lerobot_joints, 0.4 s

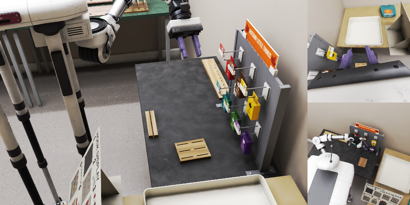R joints -54 111 63 127 47 47 7, 549 -272 1230, 0 -77 -63, -99 -7 8, 40. Torso joints 682. Base. Camera 210 -1151 1769, 17 76 -62, 97 -26 -5
{"j1.pos": -53.5, "j2.pos": 111.4, "j3.pos": 63.1, "j4.pos": 126.7, "j5.pos": 46.7, "j6.pos": 47.0, "j7.pos": 6.9, "grip.pos": 36, "t1.pos": 682.0, "forward.pos": 0.0, "left.pos": 0.0, "turn_left.pos": 0.0}

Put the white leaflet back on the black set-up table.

{"j1.pos": -38.9, "j2.pos": 116.0, "j3.pos": 61.3, "j4.pos": 130.9, "j5.pos": 58.9, "j6.pos": 54.6, "j7.pos": -19.8, "grip.pos": 36, "t1.pos": 681.6, "forward.pos": -0.1, "left.pos": 0.2, "turn_left.pos": 0.0}
